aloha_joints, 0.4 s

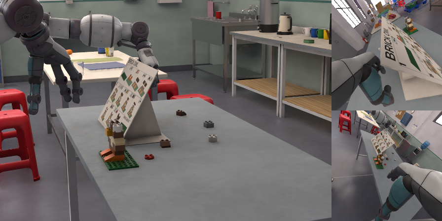R joints -16 58 61 123 -78 90 142, 385 -539 295, 1 0 -100, 66 75 1, 119, tips 21 -14 152, 30 130 154, 6 130 155. L joints 94 45 -75 51 115 -75 -76, 848 397 134, -2 0 -100, -25 97 0, 27, tips 24 -26 133, 25 -91 135, 9 -54 93. Torso joints 496. Base. Camera 298 -1832 554, 26 94 -22, 96 -27 -2
[1.638, 0.781, -1.312, 0.898, 2.011, -1.302, -1.332, 0.23, 0.024, -0.026, 0.133, 0.025, -0.091, 0.135, 0.009, -0.054, 0.093, -0.283, 1.011, 1.065, 2.139, -1.363, 1.569, 2.480, 1.00, 0.021, -0.014, 0.152, 0.030, 0.130, 0.154, 0.006, 0.130, 0.155, 0.496, 0.000, 0.000, 0.000]

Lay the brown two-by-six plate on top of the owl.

[1.556, 0.836, -1.304, 0.823, 2.042, -1.439, -1.684, 0.23, 0.024, -0.025, 0.133, 0.025, -0.091, 0.135, 0.009, -0.054, 0.093, -0.283, 1.012, 1.064, 2.139, -1.364, 1.569, 2.480, 1.00, 0.021, -0.014, 0.152, 0.030, 0.130, 0.154, 0.006, 0.130, 0.155, 0.496, 0.000, 0.000, 0.000]
